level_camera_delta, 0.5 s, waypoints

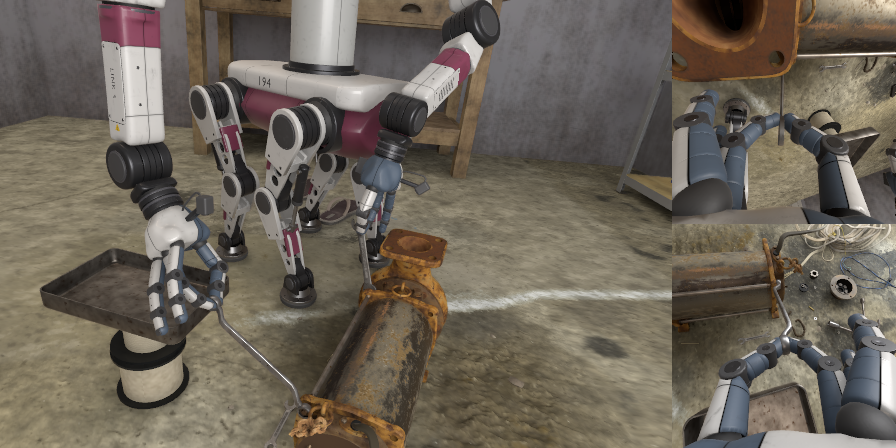R -156 376 530, 54 72 -43, -48 -16 -86, 0, tips 0 -6 143, 23 78 145, 0 5 146, -23 78 145. L 82 362 788, -24 96 -16, -38 -24 -89, 0, tips 0 6 143, 23 -79 145, 0 -10 146, -23 -79 145. Camera 660, 3 41 91, 100 -7 0

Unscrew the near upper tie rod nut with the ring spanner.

R503502499501500501500t500526483i500500500m500459466r500500500 L488476511500500500500t500473481i500500500m500543468r500500500
